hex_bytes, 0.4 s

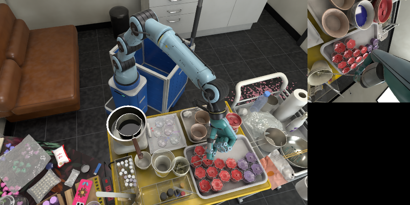R 232 762 263, -33 46 -82, 76 64 5, 0, tips 19 47 148, 20 61 150, 7 54 74, -12 51 67, -26 50 61. Camera 1784, 0 83 56, 100 0 0

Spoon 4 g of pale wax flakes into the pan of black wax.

7B19037B99DD7DE5D2FFF800800800800800800800800800800800800800800800
